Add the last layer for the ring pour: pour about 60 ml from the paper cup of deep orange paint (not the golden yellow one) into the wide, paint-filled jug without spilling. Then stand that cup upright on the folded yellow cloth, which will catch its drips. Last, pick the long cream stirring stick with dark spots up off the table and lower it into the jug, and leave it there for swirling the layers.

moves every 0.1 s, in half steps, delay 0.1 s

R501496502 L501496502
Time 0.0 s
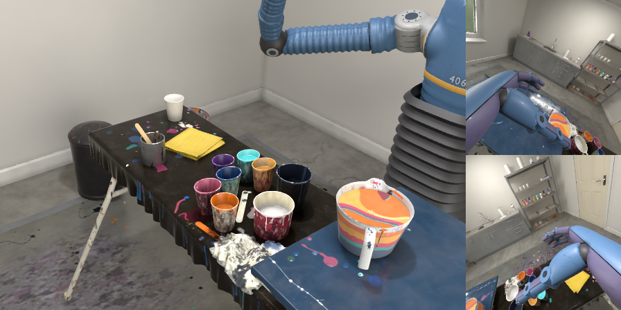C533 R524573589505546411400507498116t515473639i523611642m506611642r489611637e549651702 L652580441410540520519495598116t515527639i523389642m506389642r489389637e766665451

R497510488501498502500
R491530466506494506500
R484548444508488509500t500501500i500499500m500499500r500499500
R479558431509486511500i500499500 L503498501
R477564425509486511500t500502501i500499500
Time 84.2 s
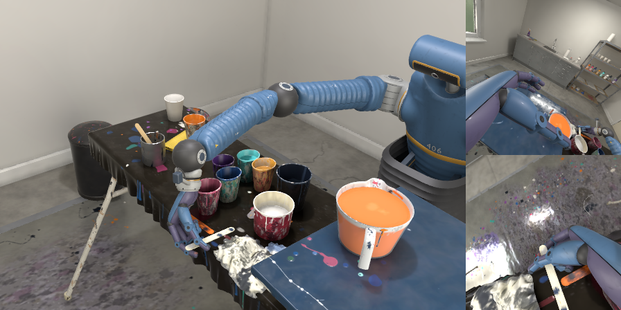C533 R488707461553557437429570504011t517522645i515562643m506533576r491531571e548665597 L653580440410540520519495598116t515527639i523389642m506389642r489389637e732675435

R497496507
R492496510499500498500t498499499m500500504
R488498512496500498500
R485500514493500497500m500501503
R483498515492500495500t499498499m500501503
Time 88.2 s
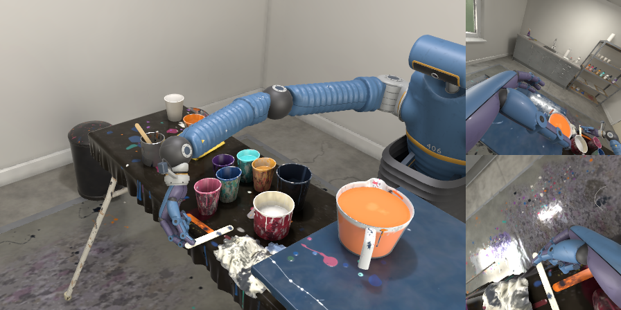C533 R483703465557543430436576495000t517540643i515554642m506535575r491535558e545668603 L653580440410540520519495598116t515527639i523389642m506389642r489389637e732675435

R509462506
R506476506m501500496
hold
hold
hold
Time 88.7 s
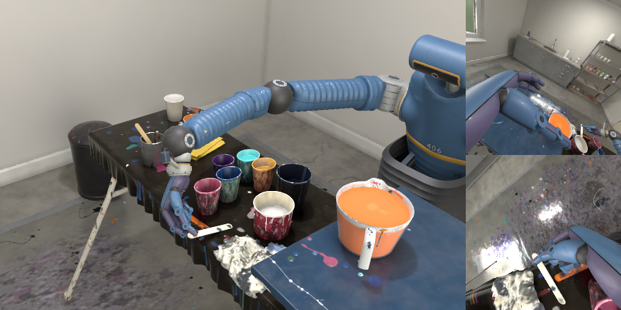C533 R484698465557543430436576495000t516540643i515554642m507535574r491536557e545666604 L653580440410540520519495598116t515527639i523389642m506389642r489389637e732675435

hold
hold
R506472501
R512448500498498501500
R516426499
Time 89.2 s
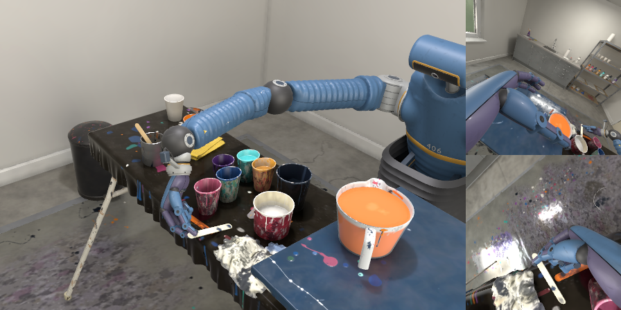C533 R484695465557543430436576494000t516540643i515554642m507535574r491536557e545664604 L652580440410540520519495598116t515527639i523389642m506389642r489389637e732675435

R518420498498500504500e516468481
R521420496499500506500e518462484
R527418498497498507500
R537414496495496510500
R548402494493496516500
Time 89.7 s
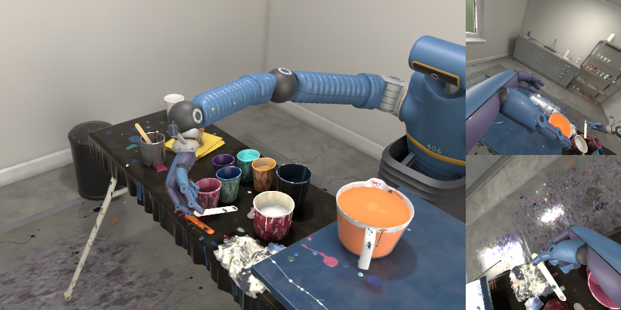C533 R490675464556544429432573492000t516540643i515554642m507535574r491536557e547652606 L653580440410540520519495598116t515527639i523389642m506389642r489389637e731675435

R560394494493496519500
R566400492492494521500t500507499i501493497m500500496
R571406489490494522500
R573408488490494522500
R579410487490494522500e518448515
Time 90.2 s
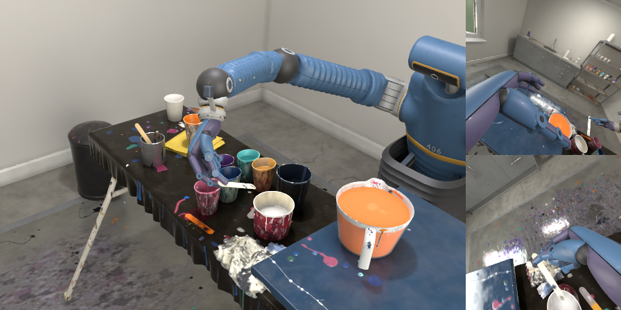C533 R505650461550548428421559484000t516540643i515554642m507535573r491536557e549637614 L653580440410540520519495598116t515527639i523389642m506389642r489389637e732675435

R586416483489494523500
R591422480490494525500
R593434476491494524500
R596438474490494522500
R599438474489494523500
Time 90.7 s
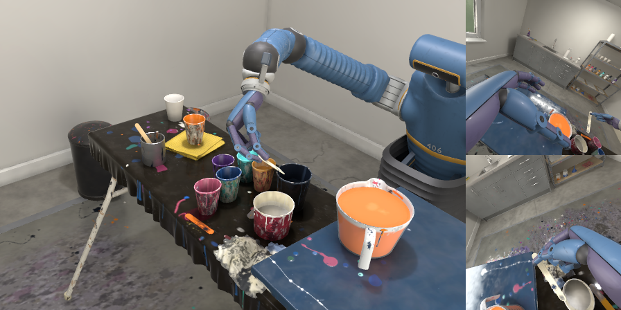C533 R528631455543553427411538475000t516540643i515554642m507535573r491536557e555622618 L653580440410540520519495598116t515527639i523389642m506389642r489389637e732675435

R601442473490494525500e535454488
R603446472490494525500e541450482
R605452468490494522500e544454476
R604460467492494521500
R605468464493494519500
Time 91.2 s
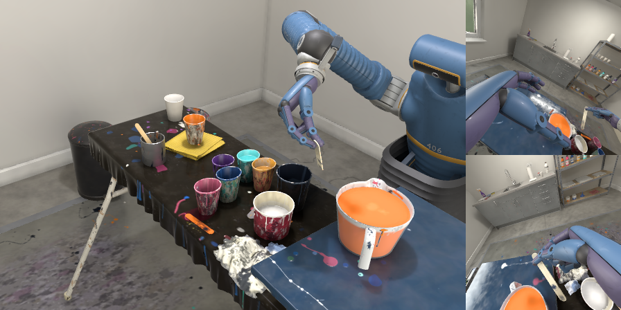C533 R554618446536554424407516468000t516540643i515554642m507535573r491536557e566608616 L653580440410540520519495598116t515527639i523389642m506389642r489389637e732675435

R606476463492496517500e528492457
R606486463494498513500e509524445
R601498462495498510500e498544436
R584500465495498508500e507532442
R564498475497498507500
